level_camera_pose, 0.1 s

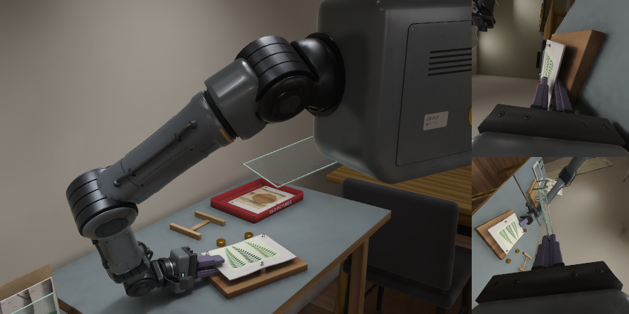R 251 357 1168, -89 21 -41, -19 -98 -8, 2. L -55 640 1075, 84 16 52, -13 99 -9, 14. Base. Camera 682, 0 32 95, 100 1 0
R563589542411521459481402492002 L486660519584516552487599491014 B500500500

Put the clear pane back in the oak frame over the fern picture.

R563589542411520459482402492000 L485660518
